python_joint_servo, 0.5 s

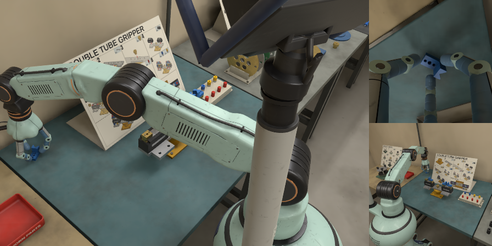R joints -18 63 41 -3 69 79, 638 214 28, -1 0 -100, 49 -87 0, 36, tips 0 -26 146, 22 13 146, -22 13 147. Torso joints 273. Base. Camera -125 570 889, 39 -61 -69, -79 -60 8
arm.servo_j([-0.314, 1.091, 0.721, -0.044, 1.208, 1.384])
arm.gripper.move(0.036)
arm.move_thumb(0.000, -0.026, 0.146)
arm.move_index(0.022, 0.013, 0.146)
arm.move_middle(-0.022, 0.013, 0.147)
torso.move(0.273)
base.move(0.000, 0.000, 0.000)

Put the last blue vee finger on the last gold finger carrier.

arm.servo_j([-0.313, 1.111, 0.723, -0.045, 1.186, 1.383])
arm.gripper.move(0.028)
arm.move_thumb(0.000, -0.022, 0.147)
arm.move_index(0.019, 0.011, 0.147)
arm.move_middle(-0.018, 0.010, 0.147)
